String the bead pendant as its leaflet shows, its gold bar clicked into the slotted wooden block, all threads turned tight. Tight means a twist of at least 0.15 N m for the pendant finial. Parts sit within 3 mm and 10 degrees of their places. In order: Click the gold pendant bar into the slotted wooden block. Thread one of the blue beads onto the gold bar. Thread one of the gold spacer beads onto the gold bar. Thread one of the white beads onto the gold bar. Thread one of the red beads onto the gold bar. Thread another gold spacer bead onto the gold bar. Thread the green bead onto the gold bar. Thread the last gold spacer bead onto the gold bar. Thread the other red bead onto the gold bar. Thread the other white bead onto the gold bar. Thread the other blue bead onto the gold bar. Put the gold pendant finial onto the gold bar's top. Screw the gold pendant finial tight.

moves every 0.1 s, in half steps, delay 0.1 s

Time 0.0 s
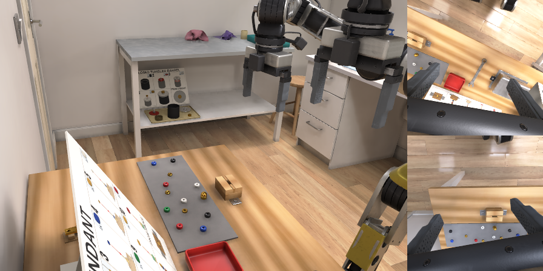C525 R539576458500600500556500417110e567526524 L560553387500600500556500417110e617510345

hold
B501500497
B504500489
B508500479
B513500468
L498500501 B517499457
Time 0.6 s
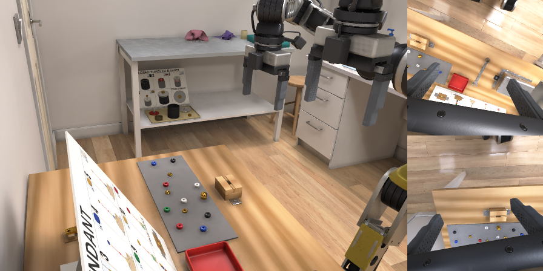C525 R538576464500600500550500413110e570526527 L554553392500600500550500413110e610510346

R501500502 B520499448
L499500502 B523499440
B525499433
B527498428
B529498424
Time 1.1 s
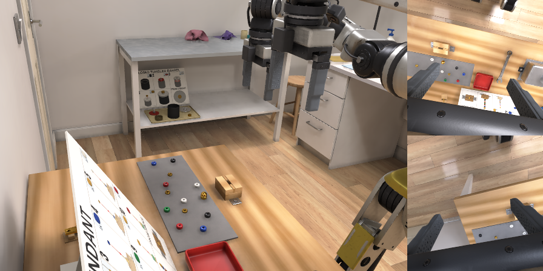C525 R538576482500600500530500405110e583527538 L538553408500600500530500405110e581510352

L499500502 B531498421
B531498420
R501500502 B530497421
B529497423
B528498426
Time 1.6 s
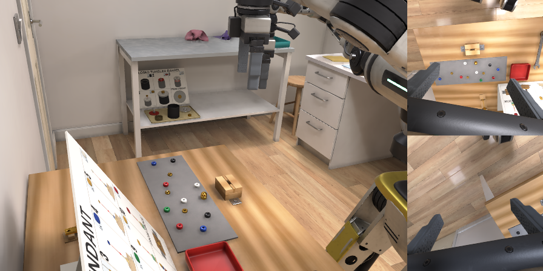C525 R544576507500600500501500400110e604527547 L522553436500600500501500400110e546510369

B527499431
R499500498 B524499437
B521499445
L502500499 B517499454
B514499463
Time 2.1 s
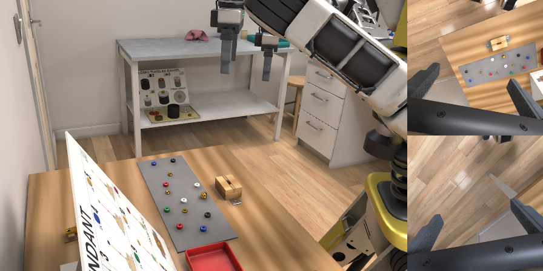C525 R552576523500600500479500402110e620527548 L516553459500600500479500402110e525510388

R499500498 B510499473
L499500498 B506500484
R498500499
R499498498
hold
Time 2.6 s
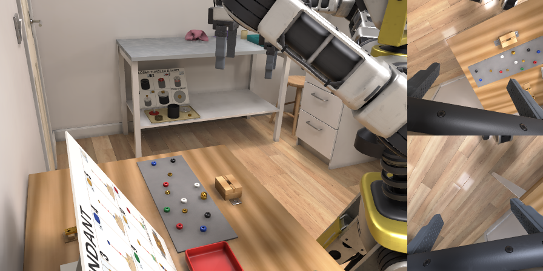C525 R555576526500600500474500404110e623526548 L515553464500600500474500404110e520510393

hold
L500500500
hold
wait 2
L487510491497512503460
L471522479496524507460
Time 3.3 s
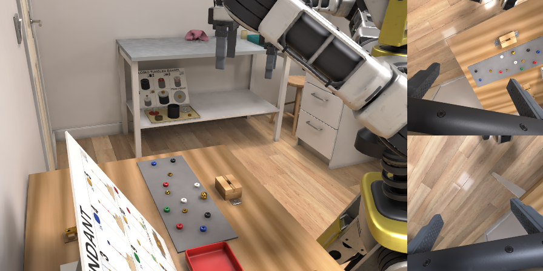C525 R555576526500600500474500404110e624526548 L514553464499600499471499404105e520510393

L451536466491540511460
L438544457487552514460
L430550451484558515467
L427552448482560516500e482520468
L425552451479560514500e485518469
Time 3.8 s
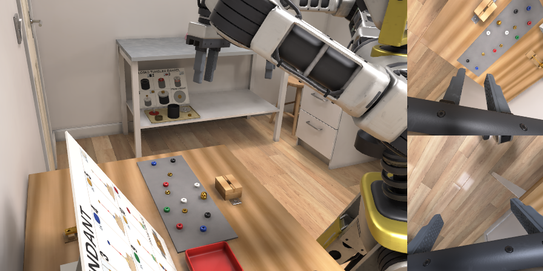C525 R555576526500600500474500404110e624526548 L497565453484598491432483429032e514516386

L427550450477560513500e485520471
L427552450476560511500e486522473
L427552448474560510500
L427550448469558509500
L431550447467556507500
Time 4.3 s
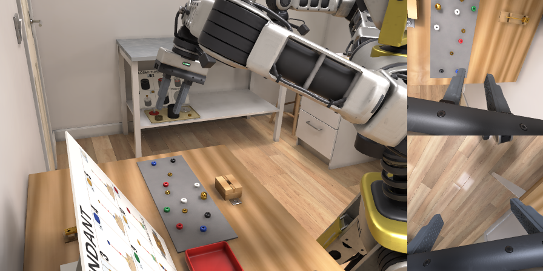C525 R555576526500600500474500404110e624526548 L477579439467593482409464481032e511522379

L436550445464556506500
L441550440462554505500
L446548434462554505500e495512474
L452548433462552505500e498506465
L459546429461552503500e498506465
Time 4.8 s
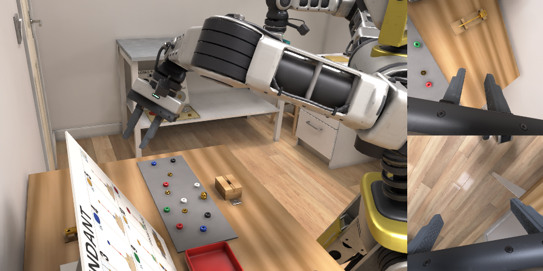C525 R555576526500600500474500404110e624526548 L461593423450582472416463540032e509526372

L465548423459550501500
L471546419456548500500
L474546418454546501500e497530453
L472548418454544501500e496552443
L472552423456538498500e497562447
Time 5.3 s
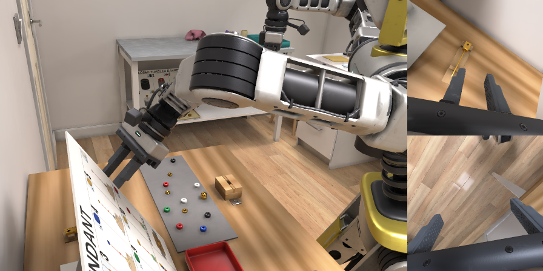C525 R555576526500600500474500404110e624526548 L453605401436569467444488582032e508533359

L471546444470524498500e499548467
L474534468487510499500e498536486
L484518488496504501500e498524494
L495506497e499508498
L500500500
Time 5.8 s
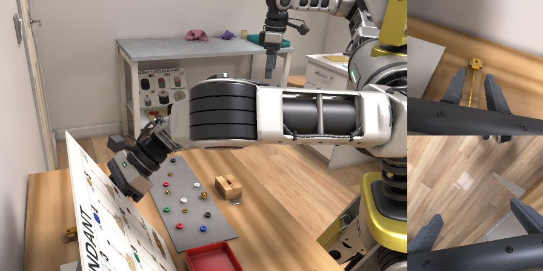C525 R555576526500600500474500404110e624526548 L447613393432564465454500589032e507542354

hold
L500500500
L496508499
L491518496500498500500
L486528496
L484532494
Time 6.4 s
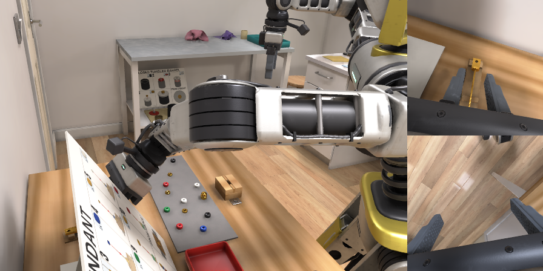C525 R555576526500600500474500404110e624526548 L446616393432564464454500589032e507544355

L488528495
L493522496e499522498
L495510497
hold
hold
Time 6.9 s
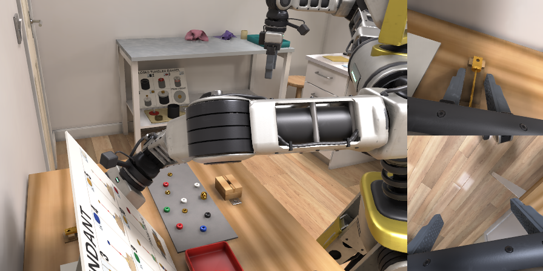C525 R555576526500600500474500404110e624526548 L443621392432564464454500589032e507548356

L501500502500500500468
hold
hold
hold
hold
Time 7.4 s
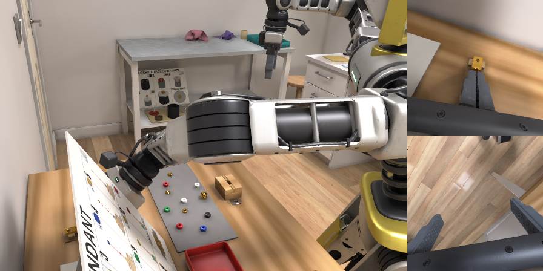C525 R555576526500600500474500404110e624526548 L443621392432564464454500589002e507548356

hold
L502478501
L509460508503500495500
L529458529510500478500
L552470552516500462500
L564480565520500453500
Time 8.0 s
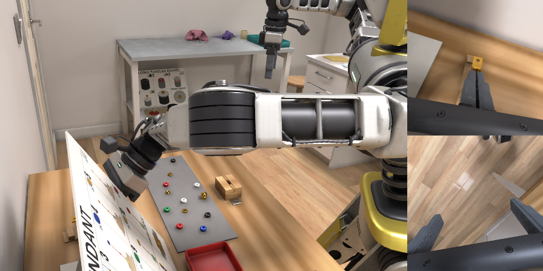C525 R555576526500600500474500404110e624526548 L452613399446579470454502589002e507543354

L568488572521502450500
L570492571522502452500
L570492571522502452500e496496522
L572490569524502452500
L573486566524500452500
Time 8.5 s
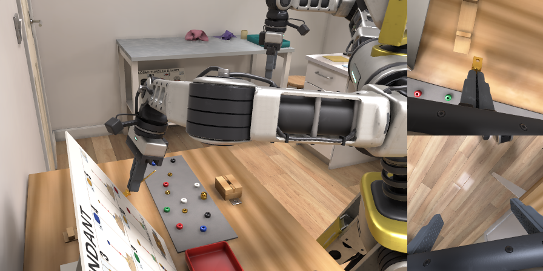C525 R555576526500600500474500404110e624526548 L469611416482598487457504590002e507541359

L577486557524502452500
L580486548524502452500
L585486536524500452500
L591484526525502451500
L596482514525502451500e505524467
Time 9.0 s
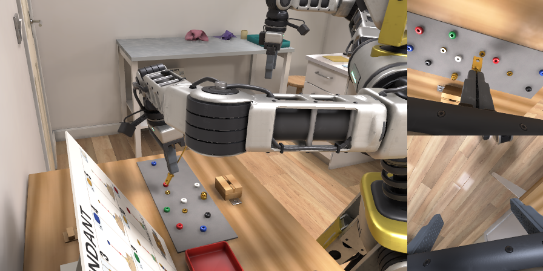C525 R555576526500600500474500404110e624526548 L494606428531594510461503592002e506548358

L597482505524502454500e508524464
L600486507523500456500e510532464
L599492511521500463500e510536470
L580502517514500475500e507526481
L553508518e503514495
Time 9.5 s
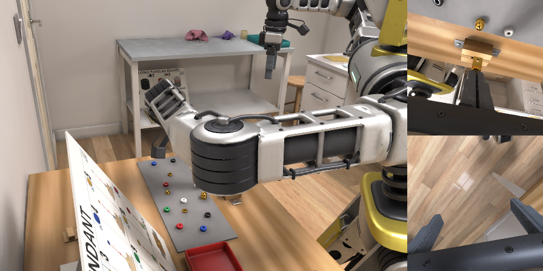C525 R555576526500600500474500404110e624526548 L518604431559577524462500592002e509555349

L526508511501500496500
hold
hold
L500500500
L500502500
L500506500
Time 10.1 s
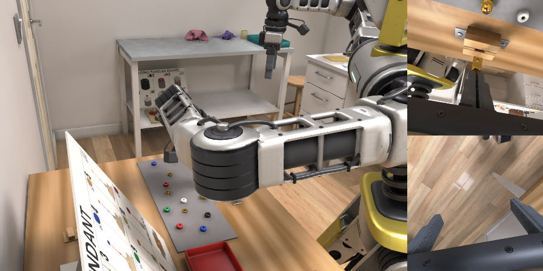C525 R555576526500600500474500404110e624526548 L520605432560576524462500592002e509556350

L498510501500502500500
L498512501
L498512501501502502500
L499512498
L499510498
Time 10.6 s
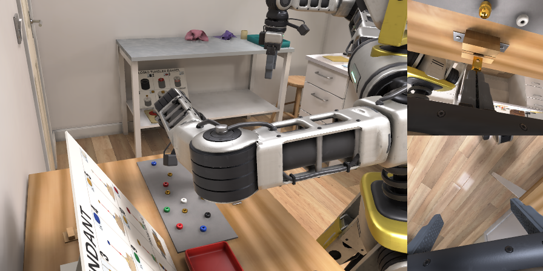C525 R555576526500600500474500404110e624526548 L519607432559577524463500593002e509557350

L500510500
L500512500
L500512500
L500512500
L500510500
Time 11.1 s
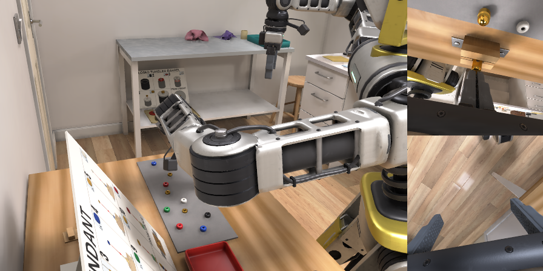C525 R555576526500600500474500404110e624526548 L519610432559577524463500593002e509559350

L500510500
L500516500
L500520500
L500526500498500501500
L500528500
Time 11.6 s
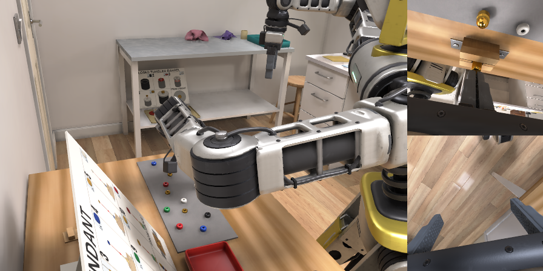C525 R555576526500600500474500404110e624526548 L519611432560576524463500593002e509560351

L498500501500500500500
L500500500
hold
hold
hold
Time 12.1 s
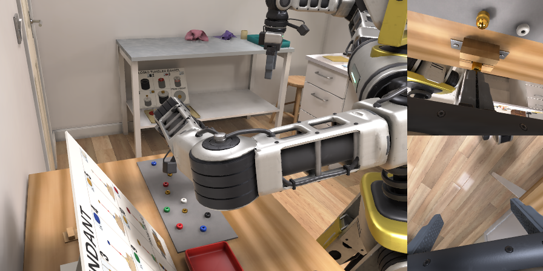C525 R555576526500600500474500404110e624526548 L519611432560576524463500593002e509560351

hold
L500498500497500503500
L500496500
L500496500499500502500
hold
hold
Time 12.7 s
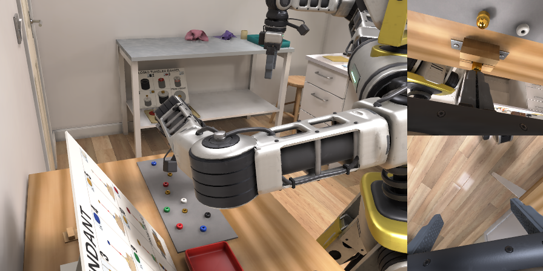C525 R555576526500600500474500404110e624526548 L519611432559577523463500593002e509559351

L500500500500500500500
hold
hold
hold
L500500500500500500522
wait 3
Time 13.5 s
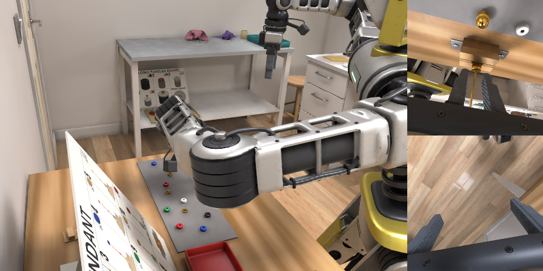C525 R555576526500600500474500404110e624526548 L519611432559577523463500593024e509560351

L493498496
L474488489498500501500
L459482481494492500500
L457486473481476499500
L465494471468460499500
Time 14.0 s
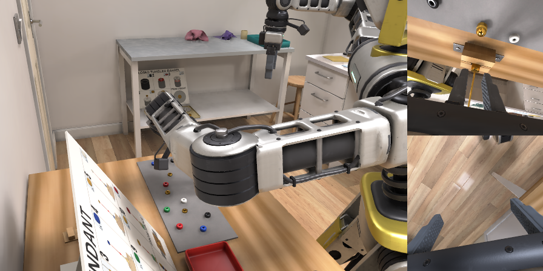C525 R555576526500600500474500404110e624526548 L511608427557579523452509587024e509557349

L480500474460452499500
L494504479460448499500e501470489
L498504480463446500500
L498504480463446500500
L496506480465444500500
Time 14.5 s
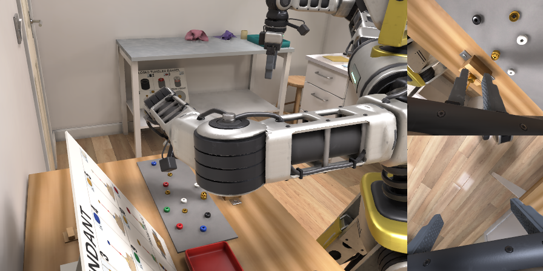C525 R555576526500600500474500404110e624526548 L509609422547586519421532552024e510550345

L497506482465444502500
L496504480467444501500
L496504480470442503500e505474490
L498506480470440503500
L498504480471440502500
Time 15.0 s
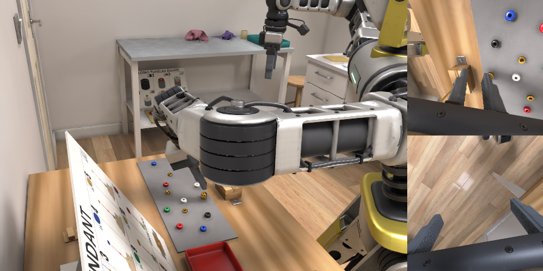C525 R555576526500600500474500404110e624526548 L508610417536592514407537494024e511545342

L496504480472440504500
L496504480474440505500
L498504480476438505500
L498504480476438505500e506478492
L496504480479438506500e505476496
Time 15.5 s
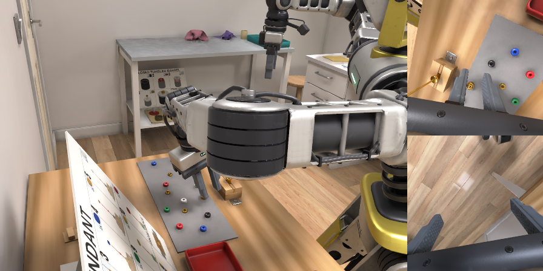C525 R555576526500600500474500404110e624526548 L508612411525596510426525437024e513540339

L496504480479438508500
L496504480481436507500
L496504480484436509500
L496504480486436510500
L498504480486436510500
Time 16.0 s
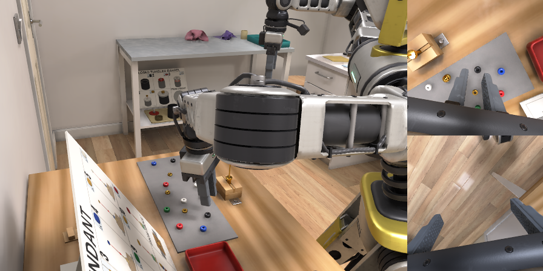C525 R555576526500600500474500404110e624526548 L507613406512599505473508404024e515537336

L496502480488436510500e508484491
L496502478491436511500
L495506476491436511500
L494510471493442510500
L492516465496462507500
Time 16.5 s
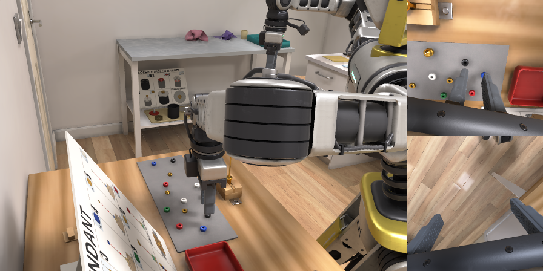C525 R555576526500600500474500404110e624526548 L505614400501600500530500405024e518535333

L493518467499480502500
L494512481
L498504494
hold
hold
L500514500
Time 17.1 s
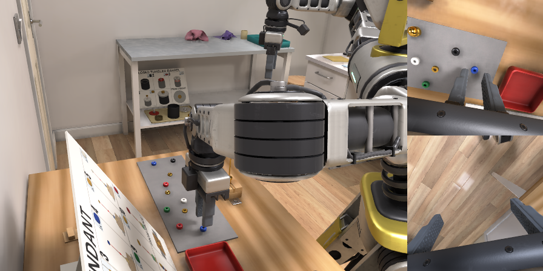C525 R555576526500600500474500404110e624526548 L504617395500600499538500408024e519536329

L499526502
L499530502e492506509
L501526502e493504510
L500516500
hold
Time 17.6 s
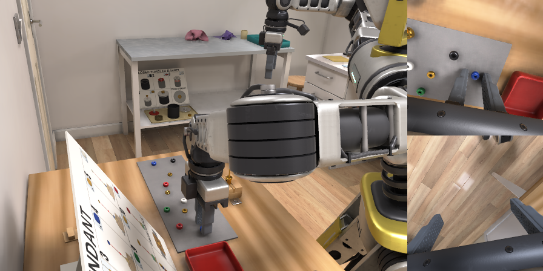C525 R555576526500600500474500404110e624526548 L504623395500600499538499408024e518538331

hold
L500500500501500502477
hold
hold
hold
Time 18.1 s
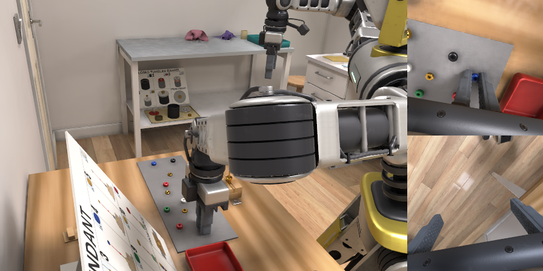C525 R555576526500600500474500404110e624526548 L504623395499600500538500407013e518538331

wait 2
L501478502
L502454508
L510436528
L520428548
L525426564
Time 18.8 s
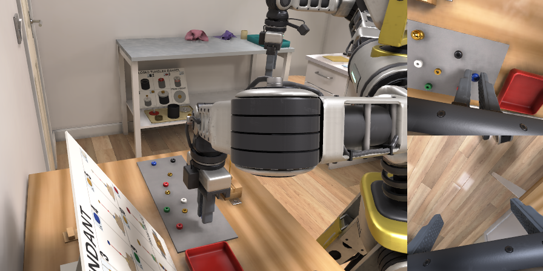C525 R555576526500600500474500404110e624526548 L506613399499600500538500408013e518533333

L526428569e482452559
L527430573
L528432575
L531446579
L531460580
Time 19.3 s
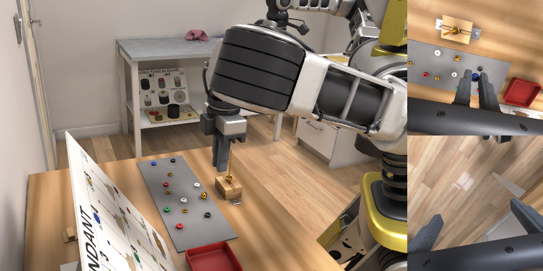C525 R555576526500600500474500404110e624526548 L513594418499600499538500408013e513521351

L526478569
L519494551
L510502526e498494530
hold
hold
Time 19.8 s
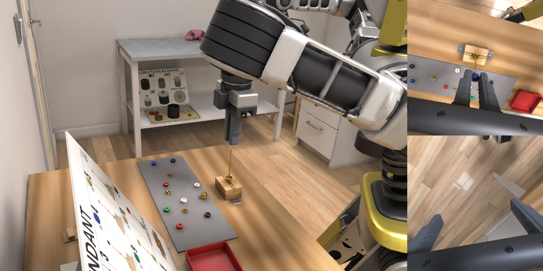C525 R555576526500600500474500404110e624526548 L519590432499600499538500407013e512519362

hold
L502510499
L503520497
L501522498
L499518498
